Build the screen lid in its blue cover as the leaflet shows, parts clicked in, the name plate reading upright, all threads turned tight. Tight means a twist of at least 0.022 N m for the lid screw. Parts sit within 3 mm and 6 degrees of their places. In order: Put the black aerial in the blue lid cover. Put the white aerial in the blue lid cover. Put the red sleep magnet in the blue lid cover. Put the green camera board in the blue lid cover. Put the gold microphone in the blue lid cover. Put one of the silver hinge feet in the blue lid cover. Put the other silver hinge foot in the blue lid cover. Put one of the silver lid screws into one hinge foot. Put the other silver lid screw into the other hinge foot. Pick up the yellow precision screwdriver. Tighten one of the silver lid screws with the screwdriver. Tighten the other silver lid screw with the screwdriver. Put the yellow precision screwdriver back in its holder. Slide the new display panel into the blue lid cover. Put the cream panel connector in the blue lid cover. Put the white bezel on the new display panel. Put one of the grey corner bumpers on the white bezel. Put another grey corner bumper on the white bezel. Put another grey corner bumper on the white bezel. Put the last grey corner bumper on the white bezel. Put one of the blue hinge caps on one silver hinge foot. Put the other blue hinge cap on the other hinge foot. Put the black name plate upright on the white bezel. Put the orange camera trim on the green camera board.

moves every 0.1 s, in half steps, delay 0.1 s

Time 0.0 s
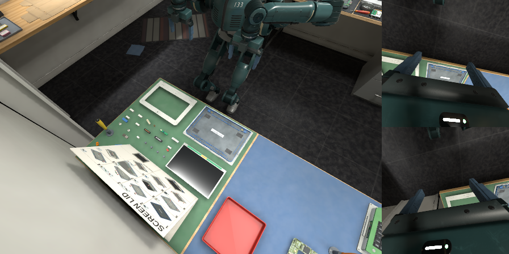C561 R483647466500600501581500441110e445604530 L552645412500600501580500441110e625602427

hold
R500496500 L500496500
R500488500e500488500 L500488500e500488500
R500478500e500476500 L500478500e500476500
R500466500e500466500 L500466500e500466500
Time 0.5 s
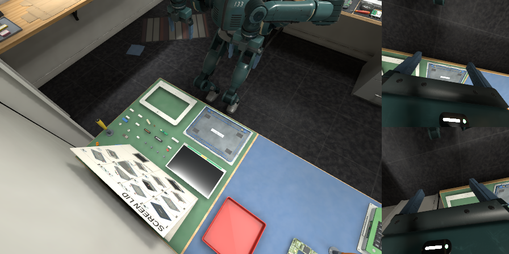C561 R483645466500600501581500441110e445603530 L552643412500600501580500441110e625601427

R500458500e500460500 L500458500e500460500
R500448500e502454500 L500448500e498454500
R500450500e502454500 L500450500e500454500
R500454500e502456500 L500454500e500456500
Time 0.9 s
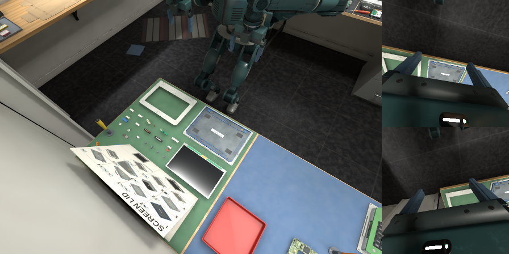C561 R483635466500600500581500441110e446595530 L552633412500600501580500441110e625593427

R500456500e500458500 L500456500e500458500
R500456500e500458500 L500456500e500458500
R500462500e500460500 L500462500e500458500
R500462500e500460500 L500462500e500460500
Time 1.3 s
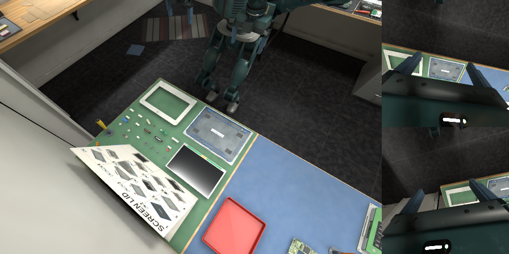C561 R483625466500600501581500441110e446585530 L552624412500600501580500441110e625583427

R500462500e500460500 L500462500e500460500
R500458500e500460500 L500460500e500460500
R500462500e500460500 L500462500e500460500
R500462500e500460500 L500460500e500460500
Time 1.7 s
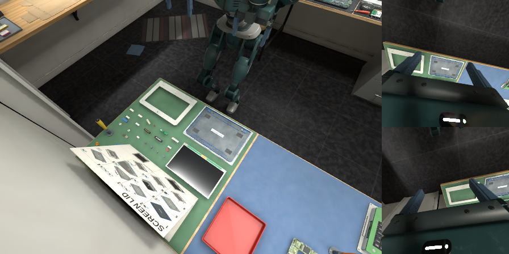C561 R483617466500600501581500441110e446576530 L552615412500600501580500441110e625574427

R500462500e500460500 L500460500e500460500
R500458500e500460500 L500458500e500460500
R500458500e500460500 L500460500e500460500
R500462500e500460500 L500462500e500460500
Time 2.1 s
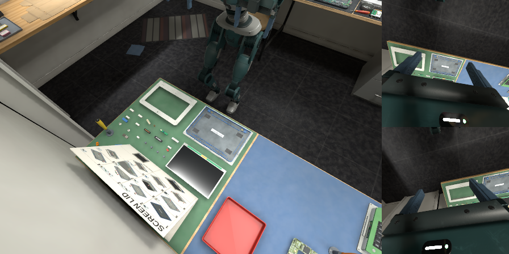C561 R483609466500600501581500441110e446568530 L552608412500600501580500441110e625566427

R500462500e500460500 L500462500e500460500
R500462500e500460500 L500462500e500460500
R500468500e498464500 L500470500e502464498
R500482500e496474500 L500482500e502474498
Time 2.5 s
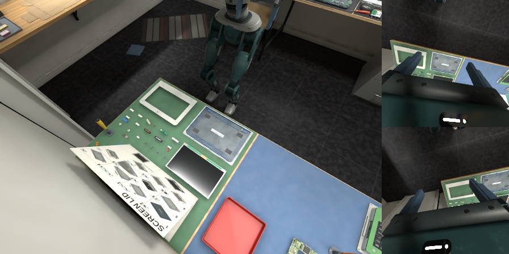C561 R483600466500600501581500441110e446559530 L552598412500600501580500441110e625557427

R500494500
L500498500
hold
hold
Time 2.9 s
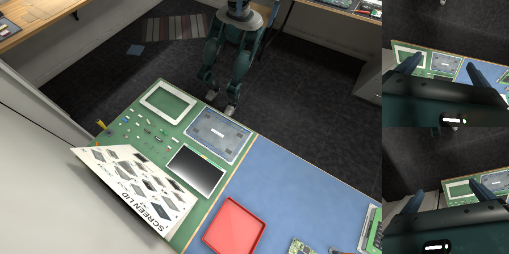C561 R483599466500600501581500441110e445556530 L552597412500600501580500441110e625554426

hold
B501500500
B506501503
B514503509
B524505515
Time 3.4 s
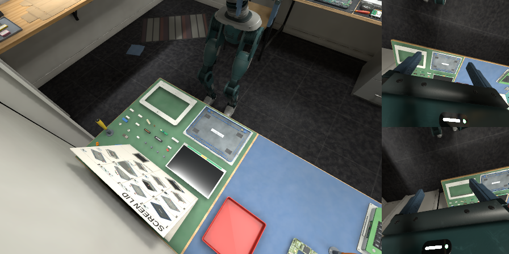C561 R483598465500600500581500442110e445556529 L552597411500600500581500441110e625554426

B534507520
B543509525
B550511530
B556513533
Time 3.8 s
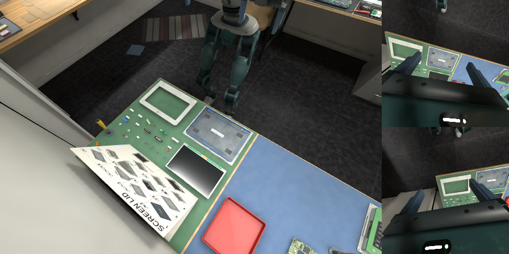C561 R481598448500600500584500446110e440556509 L554597398500600500584500446110e625554417

B561514536
B564515538
B566516540
B567516540
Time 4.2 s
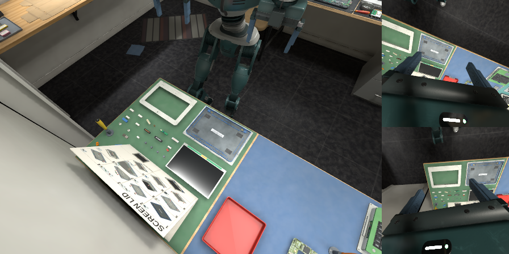C561 R480598415500600501590500456110e433556472 L558597373500600501589500455110e627554400

B566515540
B563514538
B560514536
B554513532
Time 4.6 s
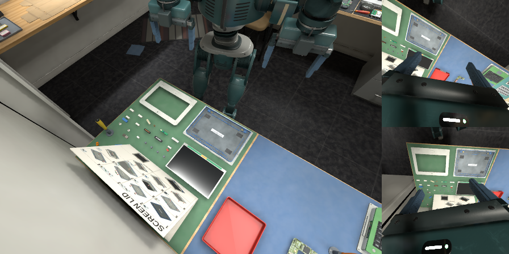C561 R484599378500600501594500467110e431556429 L566597346500600501594500466110e632554381

B548511529
B541509525
B533507520
B524505514
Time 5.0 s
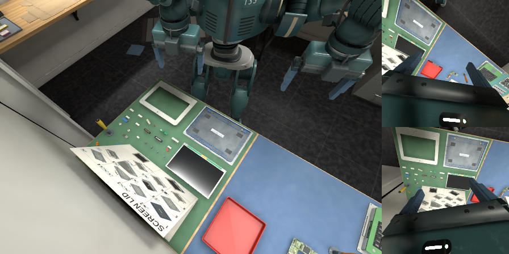C561 R490599354500600501597500475110e432556398 L574597329500600501596500474110e637554368

B514503508
hold
hold
hold
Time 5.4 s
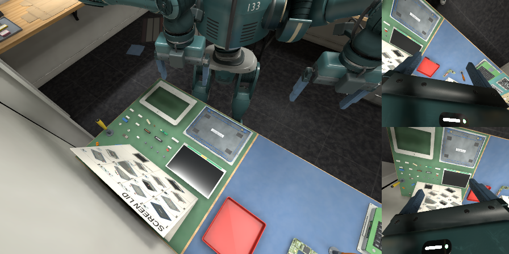C561 R493599343500600501598500478110e433556388 L578597321500600501597500477110e639554363

hold
hold
R482532503500504500500 L508512495
R462566507500508500500 L518522495
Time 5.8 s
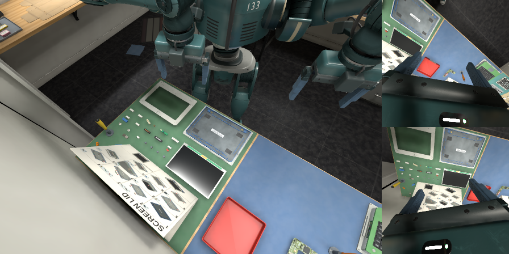C561 R493598344500600501598500478110e433556388 L578597321500600501597500477110e639554364

R449590508500512500500 L523532490
R445600509500514500460e452546526 L527538488
R443606509500514500460e454546528 L533542485
R443604511500512500460e458546530 L535544485
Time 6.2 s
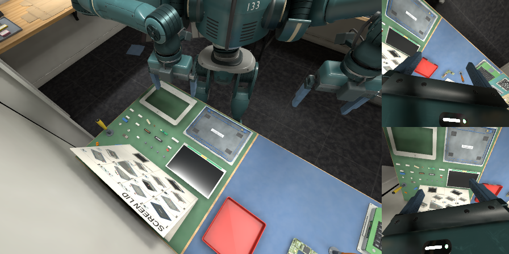C561 R483616345500600501595500470105e424565392 L582603319500600501597500477110e642558364

R443604511500514500460 L535546485
R443604511500514500462 L535546485
R443604509500514500500 L535544485
R443606509500514500500 L535544487
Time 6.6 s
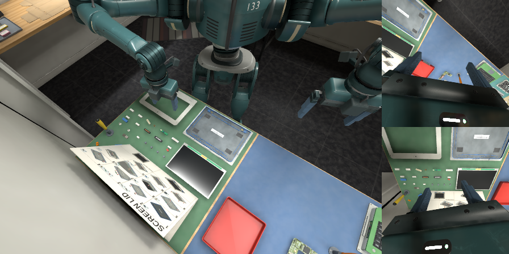C561 R471639347500600501592500461069e416575398 L590613316500600501597501477110e647564365

R443604511500514500500 L531540487
R441604511498512500500e484540523 L529538488
R441604509498512500500 L527534488e512524503
R443602509500514500500 L525530490e510526501
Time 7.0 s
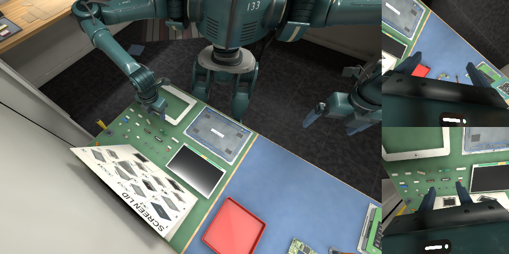C561 R458662350501600501588500452049e410586404 L597622313499600501597501477110e650569366

R445600511500514500500 L521526492
R449592508498512500500 L517522493
R453580510500510502500 L515520493
R460564507500508502500 L513516493
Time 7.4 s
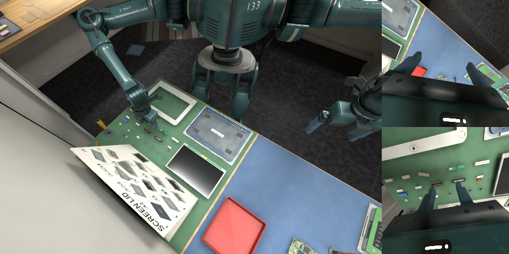C561 R447681351501600501583500444049e409594407 L601627311499600501597501477110e652573367

R468546505 L510514495
R476528504 L508510497
R488512501
R496504500
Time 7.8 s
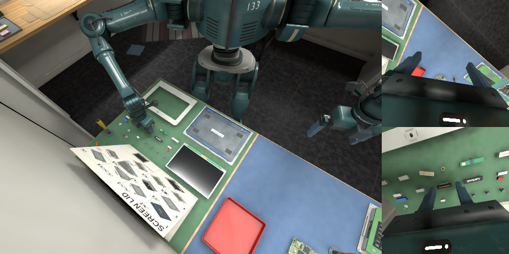C561 R439694353500600501580500440049e409598408 L604631310499600500597501477110e653575367

hold
hold
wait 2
R500508498
R500516496
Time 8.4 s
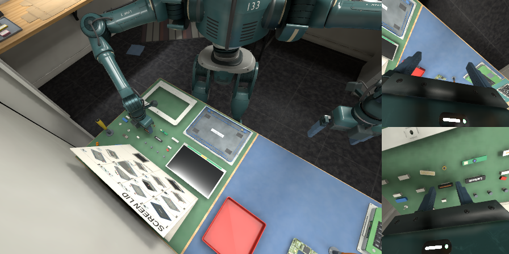C561 R438695353500600500580500440049e408599408 L604631310499600500597501477110e653575367

R500518498
R500514500
R500508500
R500502498500500498500
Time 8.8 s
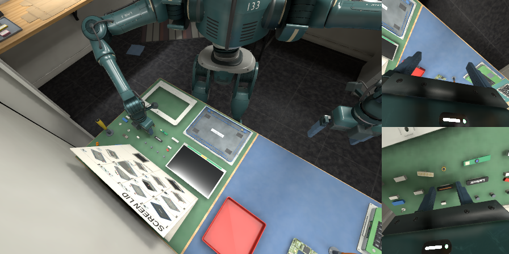C561 R438698353500600501580500440049e409600407 L604631310499600500597501477110e653575367

hold
R500500500
hold
R500500502500500500460
R500500500500500500460
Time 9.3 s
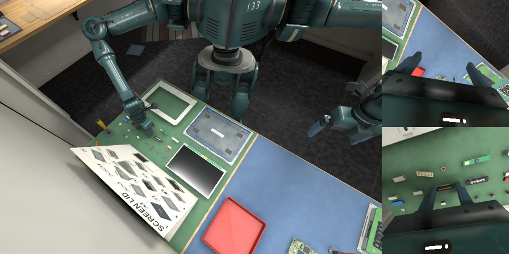C561 R438698352501600500580499440049e409600407 L604631310499600500597501477110e653575367

R500500500500500500460e501492494
R500500500500500500490e501492494
R500500500500500500490e502498496 L500500500
R500500500500500500490e500500500
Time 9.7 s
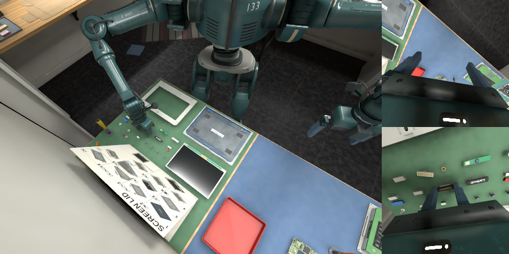C561 R438698352501600500580499440039e409599406 L604631310499600500597501477110e653575367

Re500500500
hold
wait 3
R500492500
R506482498
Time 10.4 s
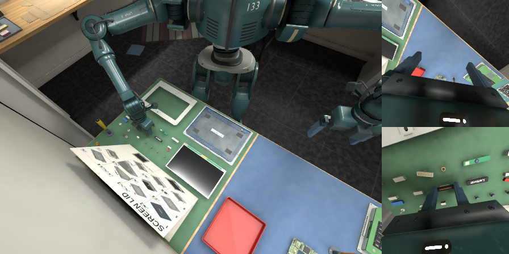C561 R438698352501600500580499440039e409599406 L604631310499600500597501477110e653575367

R531468489
R560464479
R592474466
R611490461
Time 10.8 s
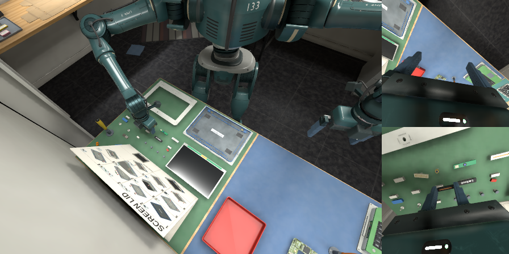C561 R443694351501600500580499440039e410598404 L604631310499600500597501477110e653575367

R619498460
R619500460
R621500460e573512418
R619500460e580512423
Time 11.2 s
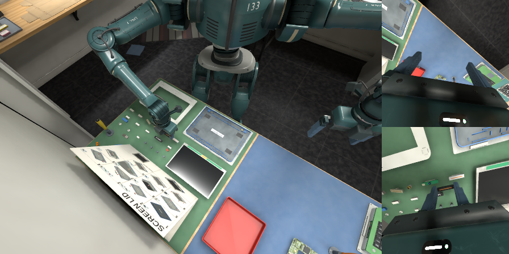C561 R470691342501600501580500440039e421600387 L604631310500600500597501477110e653575367

R619500458e585512431
R619500458
R619500458
R619500458
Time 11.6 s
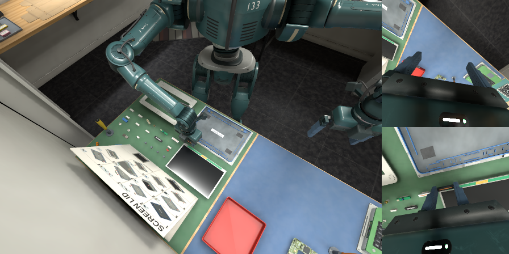C561 R495691333500600501580500440039e440603371 L604631310500600500597501477110e653575367

R615500460
R609502463
R594508468
R574518474
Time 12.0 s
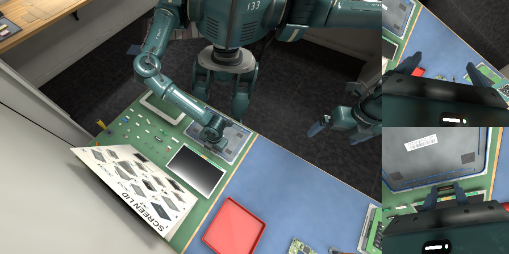C561 R521692324501600501580500440039e463607363 L604631310500600500597501477110e653575367

R547526482
R525528490
R508518495
hold
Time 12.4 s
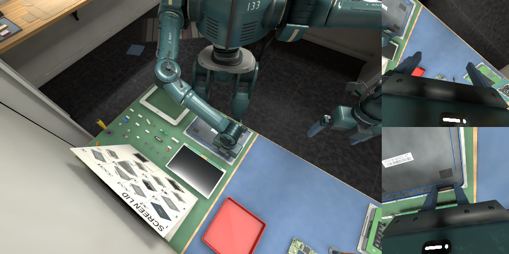C561 R532696320501600501580500440039e476612362 L604631310499600500597501477110e653575367

R498500500
hold
hold
R498502500
R498504498
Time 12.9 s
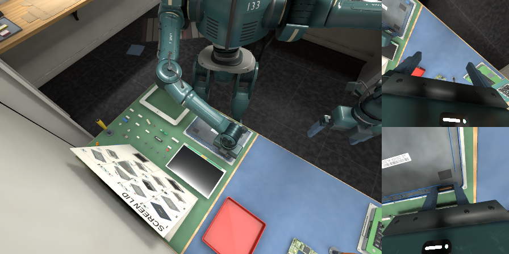C561 R533697320501600500580500440039e477613362 L604631310499600500597501477110e653575367

R500504500
R502504500
R502506500
R500506500
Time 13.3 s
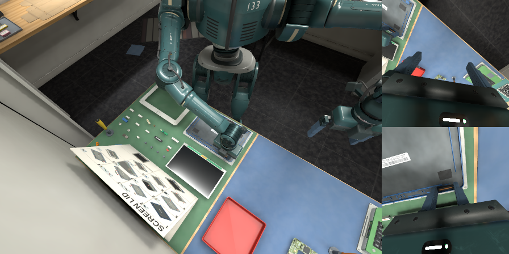C561 R532698320501600501580500440039e477613362 L604631310499600500597501477110e653575367

R500508500
R500510500
R500514500
R500520500
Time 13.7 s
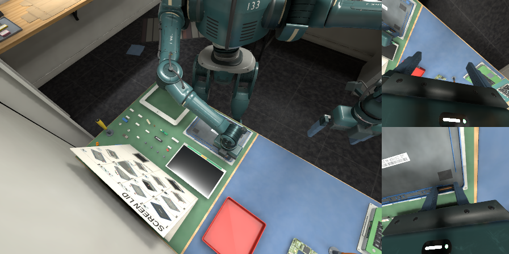C561 R532698320501600500580499440039e477614362 L604631310499600500597501477110e653575367

hold
R500518500
R500518500500500500500
hold
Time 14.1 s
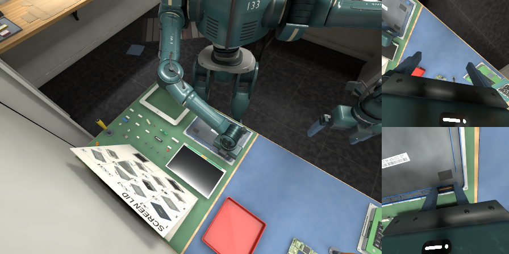C561 R532699320500600501580500440039e478614362 L604631310499600500597501477110e653575367

hold
R500514500
R500510500
R500506500
R500502500500500500510
R500500500500500500505
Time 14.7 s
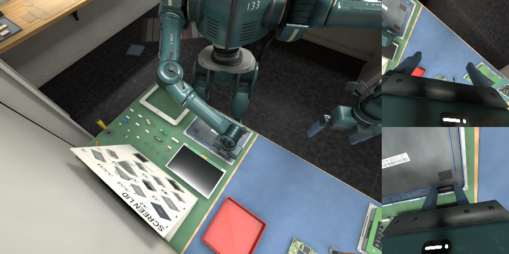C561 R532699320500600501580500440039e478614362 L604631310499600500597501477110e653575367

hold
hold
hold
hold
R500492500 L500492500
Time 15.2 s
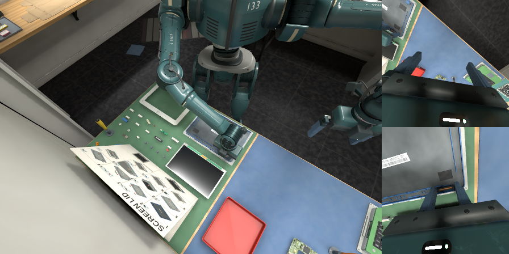C561 R532699320500600501580500440044e478614362 L604631310499600500597501477110e653575367

R498482500 L500486500
R482468505
R461462513500500500505
R430472524 L498504500
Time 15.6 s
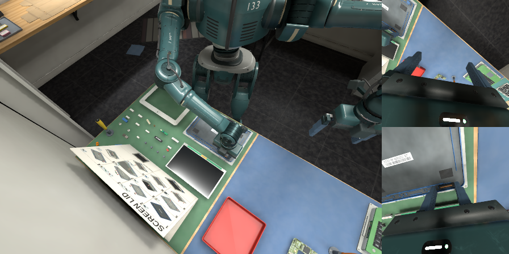C561 R531695321500600501580500440044e475611362 L604629310499600500597501477110e653574367

R404488532
R393500537 L500504500
R395502537 L500504500
R395502539e409478538 L500504500
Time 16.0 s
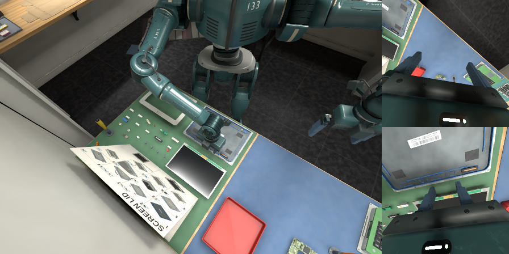C561 R515691326500600500580500440049e455606365 L604629310499600500597501477110e653574367

R395500537 L500504500
R398500534 L500504500
R406502532
R422506529 L500502500
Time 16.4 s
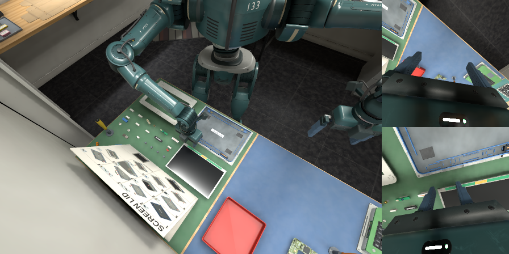C561 R493691334501600500580500440049e436602374 L604630310499600500597501477110e653575367

R438512523 L500502500
R457516514
R475518508 L500502500
R488512505
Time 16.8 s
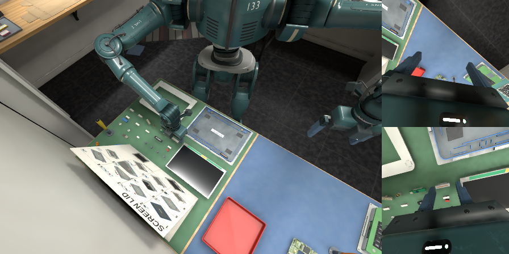C561 R476693339501600501580500440049e426602382 L604631310499600500597501477110e653575367

hold
hold
hold
R502508498
R500516498500498500500
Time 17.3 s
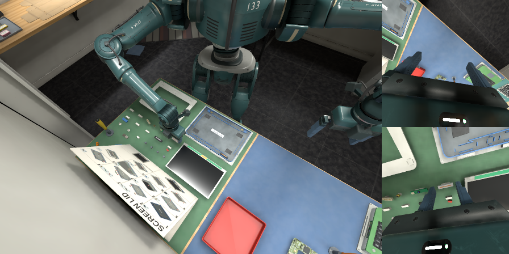C561 R475695340500600501580500440049e425602383 L604631310499600500597501477110e653575367

R500518500
R500514500
R500508500
hold
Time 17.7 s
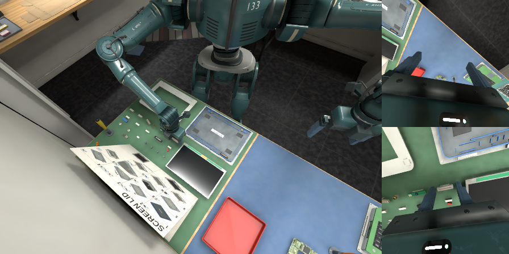C561 R475698340500600501581500441049e426604382 L604631310499600500597501477110e653575367

hold
R500500500500500500460
R500500500500500500460
R500500500500500500460
